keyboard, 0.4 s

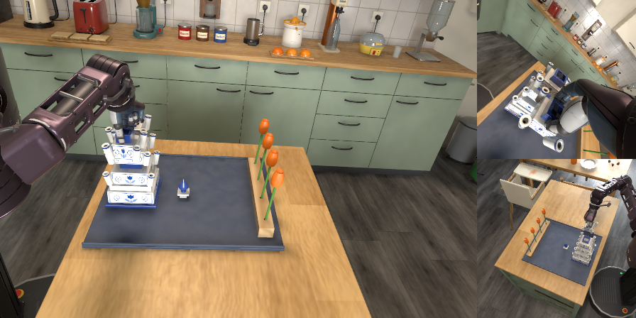R -224 409 704, 1 100 0, 0 0 100, 29, tips 12 19 104, 20 60 105, 5 60 105, -8 35 48, -18 34 43. Base. Camera 1534, 5 54 84, 100 -9 0

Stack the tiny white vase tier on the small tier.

> a23 r60 w48 q2 x15
